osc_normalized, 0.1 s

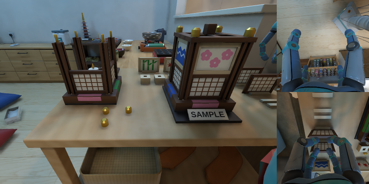R 160 -639 128, 0 1 -100, 100 8 0, 30, tips 0 -22 123, 22 0 123, 0 22 123, -21 0 123. L 338 393 332, 0 0 -100, 0 -100 0, 126, tips 0 73 123, 73 0 123, 0 -73 123, -73 0 123. Base. Head -41 30. Camera 146 -59 229, 66 -57 -50, -65 -76 0

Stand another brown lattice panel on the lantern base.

[0.000, 0.000, -0.044, 0.000, 0.000, 0.000, 0.52, 0.000, 0.000, 0.000, 0.000, 0.000, 0.000, 0.000, 0.000, 0.000, 0.000, 0.000, 0.000, 0.000, 0.000, 0.000, 0.000, 0.000, 0.000, -1.00, 0.000, 0.000, 0.000, 0.000, 0.000, 0.000, 0.000, 0.000, 0.000, 0.000, 0.000, 0.000, 0.000, 0.000, 0.000, 0.000, 0.000]
